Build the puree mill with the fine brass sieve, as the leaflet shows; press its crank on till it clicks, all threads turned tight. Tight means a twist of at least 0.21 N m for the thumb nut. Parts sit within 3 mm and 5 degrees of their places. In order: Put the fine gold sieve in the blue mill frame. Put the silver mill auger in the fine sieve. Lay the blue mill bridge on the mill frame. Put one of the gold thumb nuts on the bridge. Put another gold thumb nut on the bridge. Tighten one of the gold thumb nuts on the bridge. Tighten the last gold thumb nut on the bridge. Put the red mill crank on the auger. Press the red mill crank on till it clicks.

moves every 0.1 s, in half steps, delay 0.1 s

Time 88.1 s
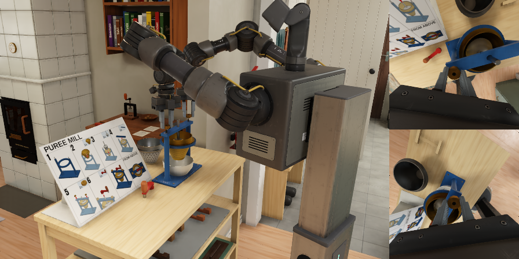C518 R495610619500600501598500520027e556521620 L473611579500600500586500552027e458522522

R502520500
L502508500
hold
hold
R502504500498546500500 L502506500500546500500
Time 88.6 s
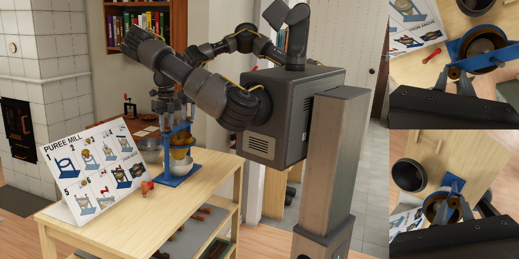C518 R495612619499600501598500520027e556523620 L473612579500600500586500552027e457523523

R502504500498590500500 L502506500500592500500e510480498
R502504500498622500500 L502506500500624500500
R504504500498624500500 L502506500500626500500
R504504500498626500500e500516510 L502506500500626500500e514476499
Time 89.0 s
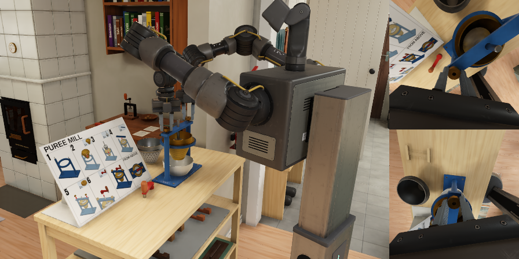C518 R495612619500600501594501465027e555527623 L473612579500600500600500498027e459520523

R504504500498626500500 L502506500500628500500
R504504500500628500500e502502502 L502506500500630500500
R504504500500626500500e502496500 L502506500500628500500
R504504500500624500500e502492498 L502506500500626500500
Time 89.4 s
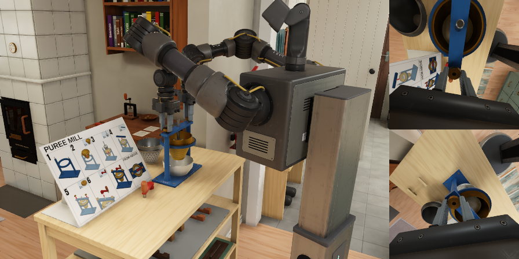C518 R495612619500600500539500408027e555528623 L473612579500600500567500426027e462516523

R504504500500626500500e502496500 L502506498500628500500e504492498
R504504498500626500500e502496498 L502506498500628500500
R504504498500626500500e502500500 L502504498500628500500e494506498
R504504498500626500500e502498500 L502504498500628500500
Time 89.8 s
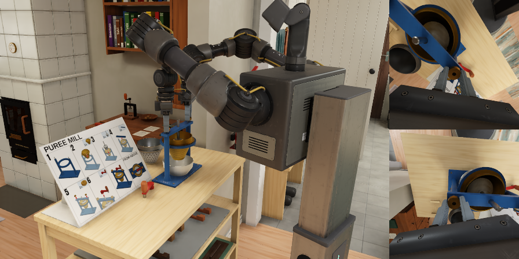C518 R495612619500600500461500408027e555528623 L473612579500600500492500400027e463515523

R504504498500626500500e502494500 L502504498500628500500e498502500
R504504498500624500500e502496500 L502504498500626500500
R504504498500626500500e502496500 L502504498500628500500e502498500
R504504498500626500500e502500502 L502504498500626500500e498502500
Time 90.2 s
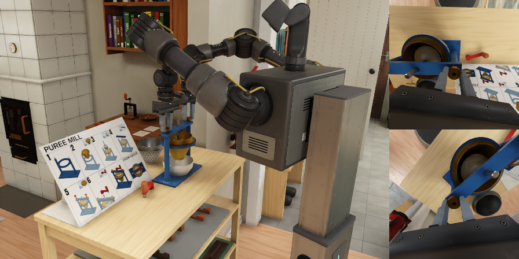C518 R495612619500600501410500456027e555528623 L473612579500600500428500431027e463515523

R504504498500626500500e502498500 L502504498500626500500
R504504498500626500500e502496500 L502504498500628500500e496504500
R504502498500624500500e502496500 L502504498500628500500
R502502498500626500500e502498502 L502504498500628500500e496504498
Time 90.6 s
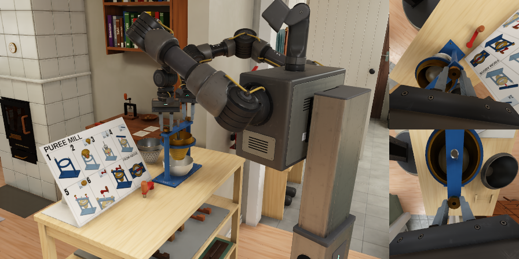C518 R495612619500600501410500544027e555528623 L473612579500600500401500515027e463515523

R502502498500628500500e502500500 L502504498500628500500
R502502498500626500500e502496500 L502504498500626500500e504496498
R502502498500624502500e504494500 L502504498500628500500e500500500
R502502498500624502500e504494502 L502504498500628500500
